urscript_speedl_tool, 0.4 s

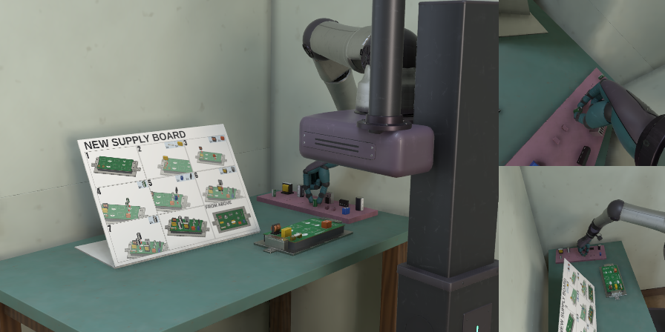R 189 476 1903, -3 100 -5, -86 0 52, 1, tips 15 35 125, 16 59 126, 6 44 69, -10 41 62, -22 40 55. Base. Camera 513, 0 20 98, 100 0 0

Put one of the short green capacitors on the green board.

speedl(in_tool([0.033, -0.010, -0.088, -0.01, 0.00, 0.27]), a=5)
rq_move(255)
set_thumb([0.000, 0.000, 0.000])
set_index([0.000, 0.000, 0.000])
set_middle([0.000, 0.000, 0.000])
set_ring([0.000, 0.000, 0.000])
set_little([0.000, 0.000, 0.000])
set_base([0.000, 0.000, 0.000])
